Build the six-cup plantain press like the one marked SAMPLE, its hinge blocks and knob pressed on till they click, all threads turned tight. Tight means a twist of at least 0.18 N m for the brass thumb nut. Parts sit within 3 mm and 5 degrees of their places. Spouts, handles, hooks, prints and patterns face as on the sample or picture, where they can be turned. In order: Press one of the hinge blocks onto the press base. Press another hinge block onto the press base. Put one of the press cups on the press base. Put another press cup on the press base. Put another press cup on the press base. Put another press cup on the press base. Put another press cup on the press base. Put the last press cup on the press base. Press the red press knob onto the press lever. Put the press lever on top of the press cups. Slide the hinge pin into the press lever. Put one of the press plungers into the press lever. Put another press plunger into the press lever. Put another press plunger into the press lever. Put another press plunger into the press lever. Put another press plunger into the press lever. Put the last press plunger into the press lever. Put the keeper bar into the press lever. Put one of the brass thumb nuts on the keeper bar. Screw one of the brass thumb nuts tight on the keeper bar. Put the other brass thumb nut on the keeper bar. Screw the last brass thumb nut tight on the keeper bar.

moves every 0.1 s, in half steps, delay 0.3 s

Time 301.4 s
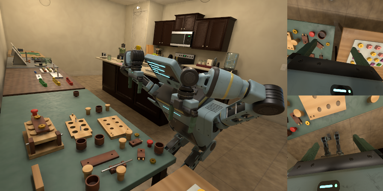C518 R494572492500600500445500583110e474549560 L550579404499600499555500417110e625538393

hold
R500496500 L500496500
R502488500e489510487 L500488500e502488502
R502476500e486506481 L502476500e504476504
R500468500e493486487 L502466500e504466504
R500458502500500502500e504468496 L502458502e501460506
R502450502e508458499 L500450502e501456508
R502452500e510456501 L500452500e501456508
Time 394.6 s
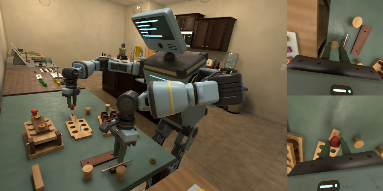C518 R396609483500600500529500596032e426544555 L489599367487599492441499581025e570527370

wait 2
R500500500
R500504500
R500508500
R500510500
R500510500
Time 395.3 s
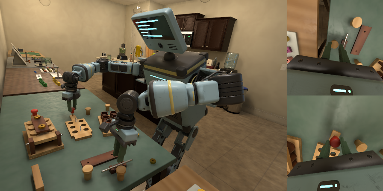C518 R396613483499600500529501596032e426546554 L489599367487599492441499581025e570527370

R500510498
R500510498
R500510500
R498510500
R500508500
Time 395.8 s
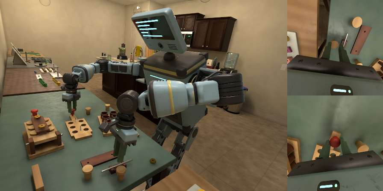C518 R396616483499600500529501596032e426547554 L489599367487599492441499581025e570527370

R500508500
R500510500
R500510500
hold
hold
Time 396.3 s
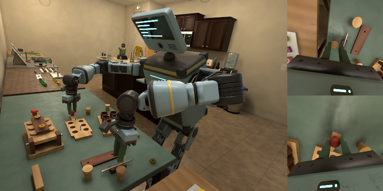C518 R396619483499600500529501596032e426548554 L489599367487599492441499581025e570527370

R502516500
R502522500
hold
hold
hold
hold
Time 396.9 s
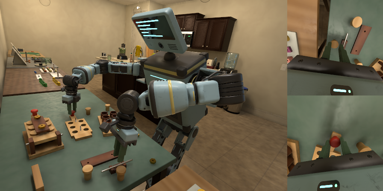C518 R395619483499600499529501596032e426548553 L489599367487599492441499581025e570527370

R500528502
R500532502
R500534502
hold
hold
R500524500
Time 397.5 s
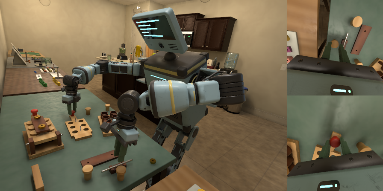C518 R396619483499600499529501596032e426549553 L489599367487599492441499581025e570527370

R500514500
R500506500
R500498500
hold
hold
R502498500
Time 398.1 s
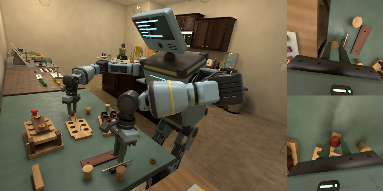C518 R396619483499600500529501596032e426549553 L489599367487599492441499581025e570527370

hold
R500498500500500498512
hold
hold
hold
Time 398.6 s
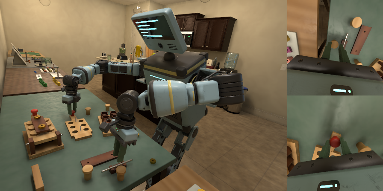C518 R396619483499600500529500596032e426548554 L489599367487599492441499581025e570527370

hold
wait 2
R500480500 L494516520
R504458496500502500506 L490532541
R514452481500512500500 L487546557
R525462464500522500500e498478478 L486554563
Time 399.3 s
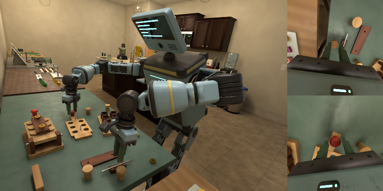C518 R396618483500600500529500596044e426548553 L489599367487599492441499580025e570527370

R535482451500530500500 L492554545
R537498445500534500500 L496542522
R541510443500536500500 L499526508
R541508443500536500500
R541508443500536500500
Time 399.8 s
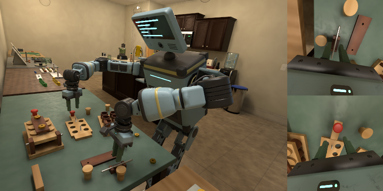C518 R402609475500600500546500589050e425544550 L486612381488599492441499580025e563530371

R539510443500534500500
R537518445500534500500
R535526451498530500500
R523534468498520500500e504510472
R509534487
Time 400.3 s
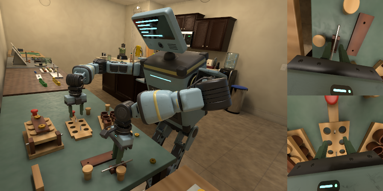C518 R413612459500600500573500568050e426545537 L485614381488599492441499580025e562532371

R502522498500502500500
R500508500
hold
R500500500500500500500
R502504500
